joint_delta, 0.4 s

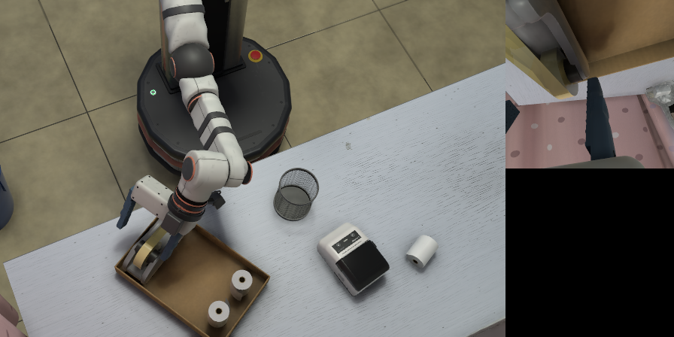R joints 53 11 51 -21 -82 52, 598 -408 84, 28 -50 -82, 87 49 1, 96. Torso joints 658. Camera 968 -531 1325, -34 26 -91, 43 90 10

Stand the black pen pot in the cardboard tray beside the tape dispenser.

R502491635542415550500
